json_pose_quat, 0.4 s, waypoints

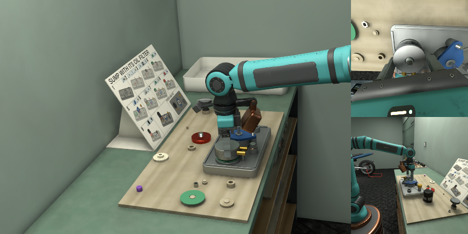R 597 -141 85, 0 0 -100, 16 -99 0, 75. Camera 385 1150 788, 25 -88 -41, -97 -23 -10
{"arm": {"position": [0.597, -0.141, 0.085], "rotation": [0.001, 0.997, 0.078, -0.001], "gripper": 0.075}}

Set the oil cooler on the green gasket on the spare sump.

{"arm": {"position": [0.597, -0.141, 0.079], "gripper": 0.065}}
